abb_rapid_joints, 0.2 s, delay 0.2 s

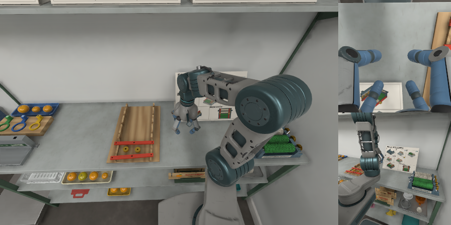R joints 17 -42 -8 129 1 60 -19, 459 61 149, 1 -1 -100, 73 69 0, 73, tips 0 -46 158, 46 0 157, 0 46 158, -46 0 158. Torso joints 587. Base. Camera 20 159 719, 68 -4 -73, -5 -100 0
MoveAbsJ [16.6,-41.5,-8.4,128.6,0.8,59.6,-19.2], vmax, fine, tool0;
g_MoveTo 72.5;
Set_thumb [0.0,-45.7,157.7];
Set_index [45.7,0.0,157.3];
Set_middle [0.0,45.8,157.5];
Set_ring [-45.7,0.0,157.6];
Set_torso [587.3];
Set_base [0.0,0.0,0.0];

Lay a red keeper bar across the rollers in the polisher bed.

MoveAbsJ [2.2,-40.2,2.3,117.8,0.4,59.5,-5.8], vmax, fine, tool0;
Set_thumb [0.0,-45.3,157.8];
Set_index [45.4,0.0,157.5];
Set_middle [0.0,45.5,157.1];
Set_ring [-45.6,0.0,157.7];
